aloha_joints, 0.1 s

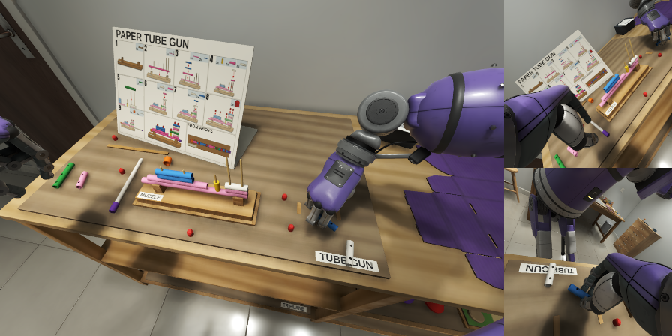R joints 134 73 -121 121 123 -65 -86, 330 -216 45, 0 0 -100, -49 87 0, 8, tips 14 35 125, 23 58 125, 6 58 125, -10 43 56. L joints 6 102 32 122 109 -54 -9, 440 256 192, 0 1 -100, -71 71 0, 11, tips 15 -28 125, 15 -66 126, 7 -43 74, -10 -40 66. Torso joints 373. Base. Head -15 49. Camera 179 -20 429, 63 -17 -75, -26 -97 0
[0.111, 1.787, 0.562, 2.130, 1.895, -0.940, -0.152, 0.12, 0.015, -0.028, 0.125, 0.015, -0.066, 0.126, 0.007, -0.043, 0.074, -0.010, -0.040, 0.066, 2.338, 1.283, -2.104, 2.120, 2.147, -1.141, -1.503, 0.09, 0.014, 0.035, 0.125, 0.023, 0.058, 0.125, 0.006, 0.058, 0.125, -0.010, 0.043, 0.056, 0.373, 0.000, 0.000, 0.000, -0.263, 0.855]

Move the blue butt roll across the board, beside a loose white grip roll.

[0.111, 1.786, 0.562, 2.130, 1.895, -0.940, -0.152, 0.12, 0.015, -0.027, 0.125, 0.015, -0.066, 0.126, 0.007, -0.043, 0.074, -0.010, -0.040, 0.066, 2.323, 1.281, -2.108, 2.115, 2.139, -1.130, -1.513, 0.00, 0.016, 0.049, 0.120, 0.022, 0.051, 0.123, 0.006, 0.052, 0.123, -0.010, 0.042, 0.056, 0.373, 0.000, 0.000, 0.000, -0.262, 0.854]
